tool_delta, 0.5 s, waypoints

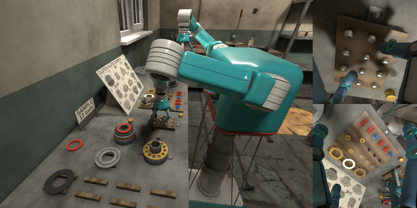R 163 214 992, 0 100 0, -12 0 -99, 126, tips 0 -72 123, 71 0 123, 0 71 123, -71 0 123. L 27 479 658, 1 100 -1, -74 1 67, 46, tips 0 35 117, 97 0 108, 0 -25 111, -96 0 109. Camera 1366, 0 51 86, 100 -1 0

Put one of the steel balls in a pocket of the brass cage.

R500500500i500500500m500500500r500500500 L501500500500500500479t500486494i500500500m500508500r500500500
